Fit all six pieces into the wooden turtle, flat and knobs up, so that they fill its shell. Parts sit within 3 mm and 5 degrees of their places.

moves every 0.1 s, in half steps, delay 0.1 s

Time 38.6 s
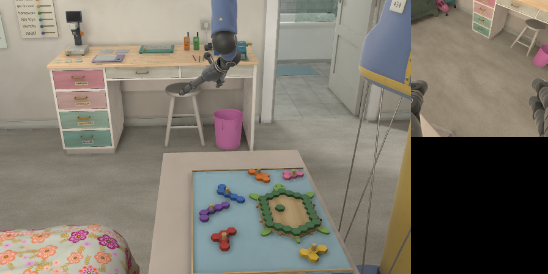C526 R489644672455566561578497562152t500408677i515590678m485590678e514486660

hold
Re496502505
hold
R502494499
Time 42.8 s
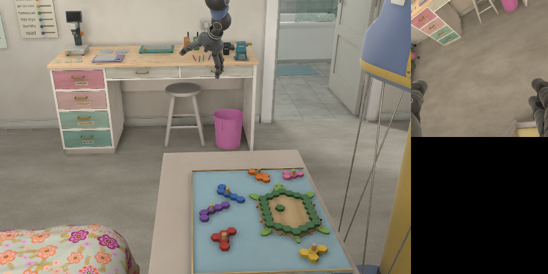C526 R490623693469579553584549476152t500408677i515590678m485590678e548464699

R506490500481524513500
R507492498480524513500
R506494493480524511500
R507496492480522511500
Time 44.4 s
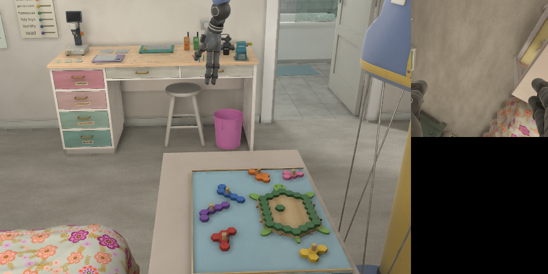C526 R493629681473595518528525407152t500408677i515590678m485590678e578484729

R512530472478524498500e519564527
R511532470478524498500e518566524
R510534467480524496500e511572520
R510532461480522496500e509572517
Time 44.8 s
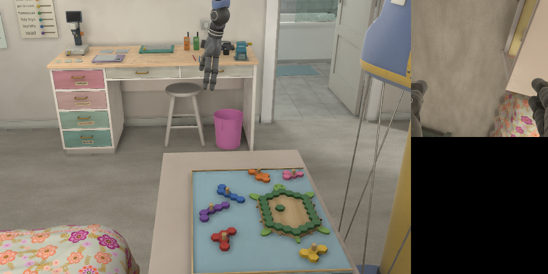C526 R494635676477597508513511402152t500408677i515590678m485590678e582498734

R509534457480520496500e505570512
R507532450481520494500e502568509
R505532447479520492500e498568506
R505530443479520492500e497564503
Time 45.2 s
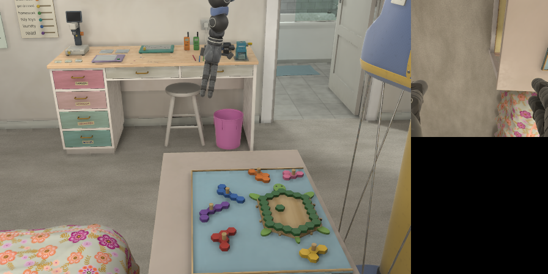C526 R495643664482598495497495400152t500408677i515590678m485590678e582512736

R502526438481518494500
R503526434483516493500
R502522432482516490500
R500522429482516490500e484560491
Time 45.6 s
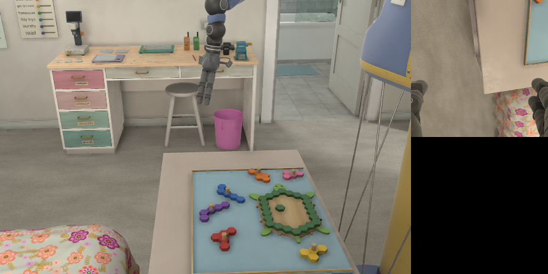C526 R495649651487598484484482403152t500408677i515590678m485590678e580526735

R499518427484514491500e477556485
R497514420484512491500e474556482
R497512418484512491500e473554479
R496510422484510491500e473544479
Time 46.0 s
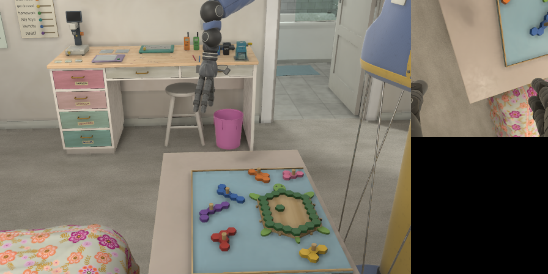C526 R494652637491597476475474407152t500408677i515590678m485590678e574538732

R497506420486510492500e471546477
R497502420486508490500e468544474
R499500420486508490500e467540471
R496500422488508490500e467536471
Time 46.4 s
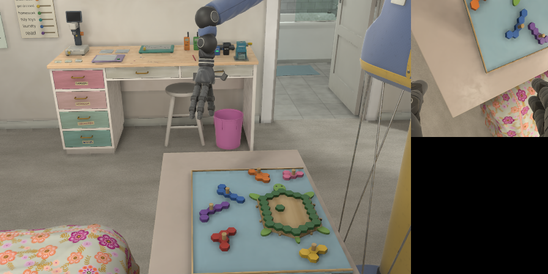C526 R492654620496594466467467412152t500408677i515590678m485590678e567547726

R499498420488506490500e465536469
R499494418488504490500e464534466
R501494419491504489500e462528466
R503492420491504489500e461526463
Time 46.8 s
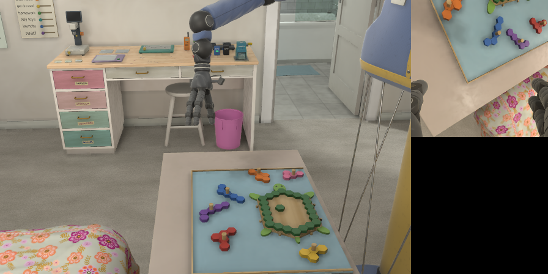C526 R492654601502591458460463416152t500408677i515590678m485590678e559554719

R505492422493504489500e463530462
R506490423493502489500e463526462
R509490421493500489500e462524459
R508488423495500490500e462518459
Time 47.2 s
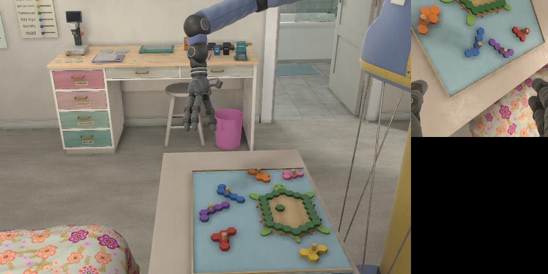C526 R492652587508589454456462419152t500408677i515590678m485590678e551559711

R510490426495500490500e462514459
R511488428495500490500e464514460
R512488431497498491500e465514458
R514486433496498493500e465510458
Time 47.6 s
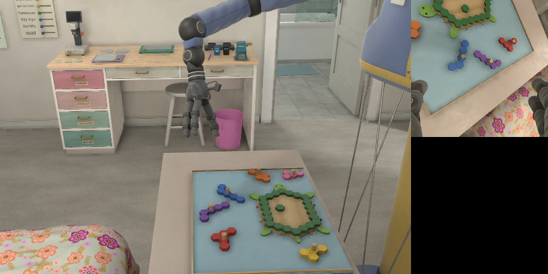C526 R494650570515586451454462420152t500408677i515590678m485590678e543562702

R513486435496498493500e466508459
R514486439498498491500e468510459
R513486441498498491500e468504459
R515488444498498493500e470502462
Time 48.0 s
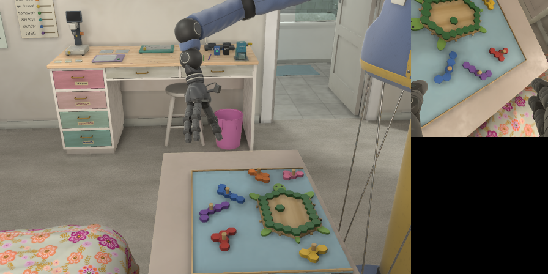C526 R497648557521584450453464420152t500408677i515590678m485590678e535564693

R513486450500498494500e471498464
R514486454500496494500e474504463
R513484456500496494500e476498468
R515488458e478498468
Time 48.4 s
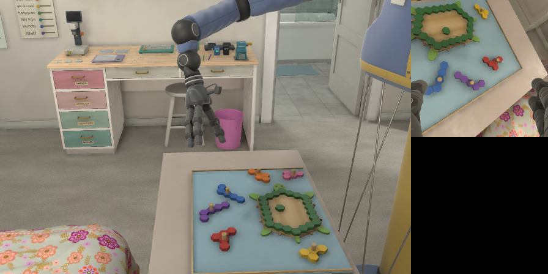C526 R499646549525583450453466419152t500408677i515590678m485590678e530564686

R511488464501498496500e479498471
R510488466501498496500e483500474
R509488469501498496500e484498476
R510490474501498496500e485496479
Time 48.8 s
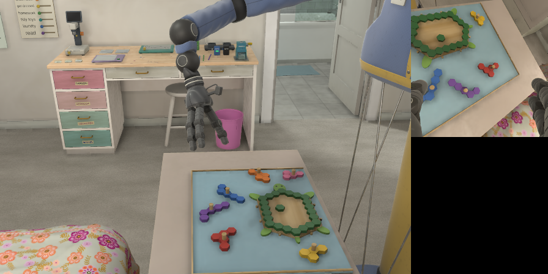C526 R501644541529582451453468418152t500408677i515590678m485590678e525563680

R509490476e489498482
R508490479501500498500e490498484
R510492482501498498500e491498487
R508494486501498498500e491498487
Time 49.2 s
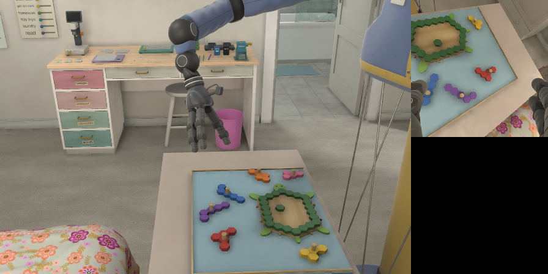C526 R502643538530582452453469417152t500408677i515590678m485590678e523562676

R506494487e495498490
R505494491
R504494495
R503496497
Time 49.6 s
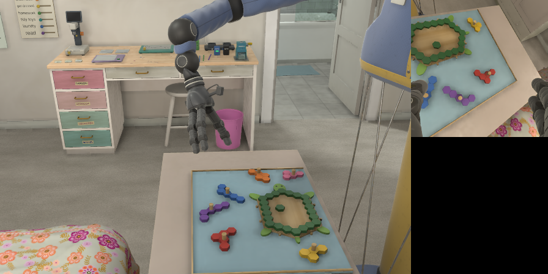C526 R502642536531582452453469417152t500408677i515590678m485590678e522562675

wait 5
R504494499
hold
R505496497
hold
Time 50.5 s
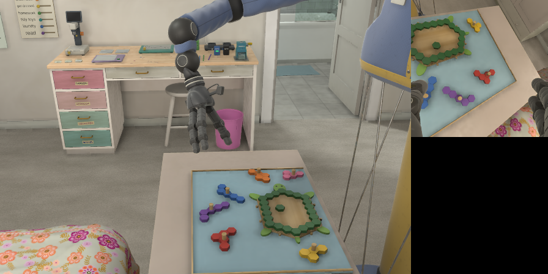C526 R502642536531582452453469417152t500408677i515590678m485590678e522562675

hold
Rt500504500i500496500m500496500
R502500501t500512500i500488500m500488500
R502504501
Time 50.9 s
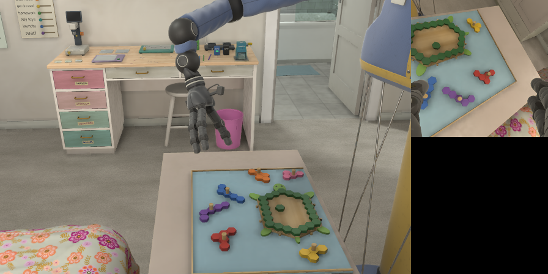C526 R502642536531582452453469417149t500414677i515585679m485585679e522562675

R502510499t500510499i500490499m500490499
R502516499t500507499i500490499m500490499
R504522499501500498500t500507500i500489500m500489500
R504524499t500506500i500488500m500488500
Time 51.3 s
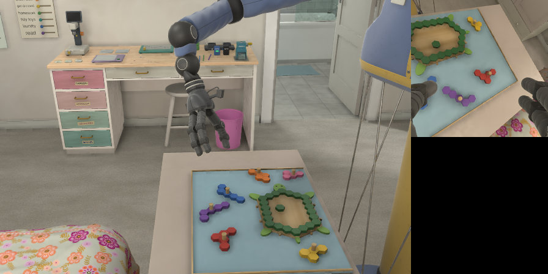C526 R502645536531582452453469417123t500425676i515570678m485570678e522564674

R504526499500500500500t500507500i500487500m500487500
R502526499t500507500i500488500m500488500
R502526499t500508500i500488500m500488500
R502524499t500508500i500488500m500488500
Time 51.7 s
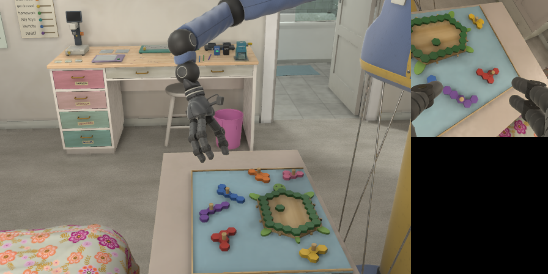C526 R502652536532582452453469417096t500435677i515554678m485554678e523566673

R504526499t500509500i500488500m500488500
R504526499t500509500i500488500m500488500
R502526499t500510500i500488500m500488500
R502526499t500509500i500488500m500488500
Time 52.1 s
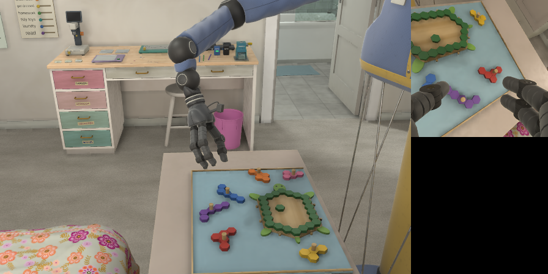C526 R503657536532582452453469417074t500445677i515541678m485541678e523569673

R502526499t500511500i500488500m500488500
R502526499t500512500i500488500m500488500e499506496
R502528499t500512500i500488500m500488500
R502528501t500512500i500495500m500495500
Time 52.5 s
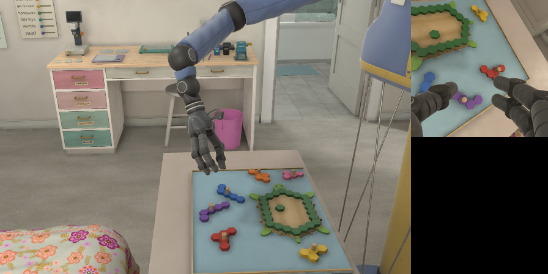C526 R503664535532582452453469417045t500459677i515527678m485527678e524571671

R502528501t500512500i500495500m500495500
R502526499t500512500
R502528499t500501500i500498500m500498500
R502526499t500503499i500496499m500496499
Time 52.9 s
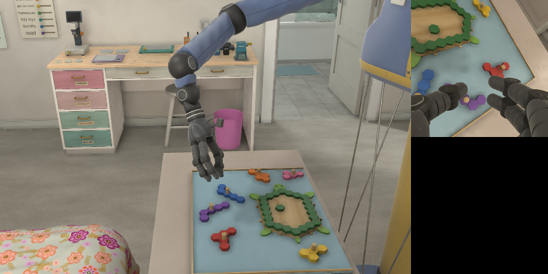C526 R502670536532582452453469417028t500472677i515522678m485522678e524574670

R502524499t500502500i500499500m500499500
R502522499t500505499i500498499m500498499
R502520499t500506499i500497499m500497499
R504516499t500499500i500501500m500501500
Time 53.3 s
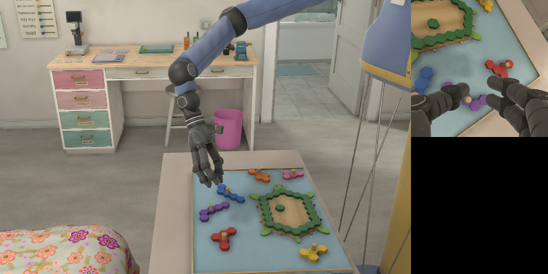C526 R502676536532582452453469417022t500475676i515520677m485520677e525576669

R502510499t500501500i500499500m500499500
R502506499t500501501i500503501m500503501
R502504499t500502500i500500501m500500501
Rt500504499i500498500m500498500
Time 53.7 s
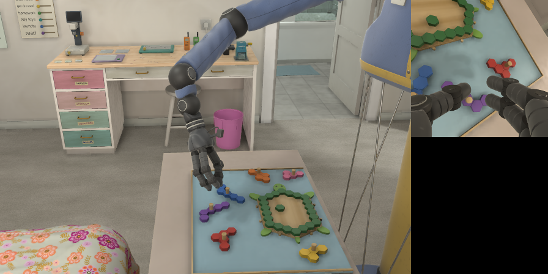C526 R503678535531582452453469417022t500476676i515521678m485521678e525577669

Rt500501500i500501500m500501500
hold
Rt500499501
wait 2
R502496501
hold
R498500499
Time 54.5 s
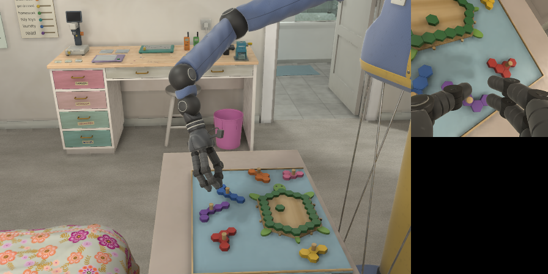C526 R503678536531582452453469417022t500477677i515522678m485522678e525577669

R494510500
R494536500
R496558501
R498558499
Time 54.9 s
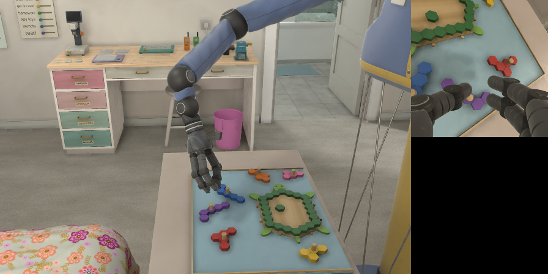C526 R501683536532582452453469417022t500477677i515522678m485522678e526580667

R500538500e498512485
R500516500
R502504501
hold
